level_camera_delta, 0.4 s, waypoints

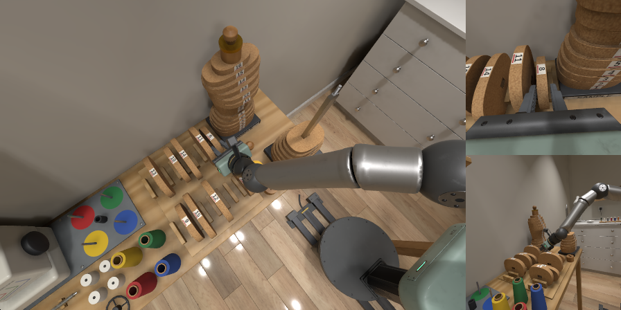R -60 679 272, -51 58 63, 78 1 62, 26. Base. Camera 756, -2 94 34, 100 2 0

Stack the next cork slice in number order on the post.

R498502502501502499474
